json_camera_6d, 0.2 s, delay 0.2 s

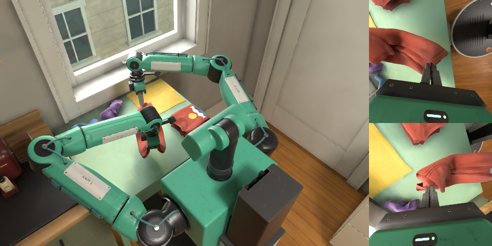R -205 -99 1389, 5 81 59, 28 55 -79, 1. L -139 96 1255, -6 54 84, 27 82 -51, 4. Base. Camera 1912, 1 -67 -74
{"right": {"position": [-0.205, -0.099, 1.389], "rotation": [0.959, -0.204, 0.197, 0.279, 0.552, -0.786], "gripper": 0.001}, "left": {"position": [-0.139, 0.096, 1.255], "rotation": [0.962, -0.192, 0.193, 0.266, 0.817, -0.512], "gripper": 0.004}, "base": [0.000, 0.000, 0.000]}

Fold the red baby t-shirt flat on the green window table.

{"right": {"position": [-0.129, -0.139, 1.404], "rotation": [0.998, -0.036, 0.045, 0.058, 0.577, -0.814], "gripper": 0.000}, "left": {"position": [-0.118, 0.065, 1.273], "rotation": [0.999, -0.030, 0.037, 0.046, 0.843, -0.536], "gripper": 0.000}, "base": [0.000, 0.000, 0.000]}
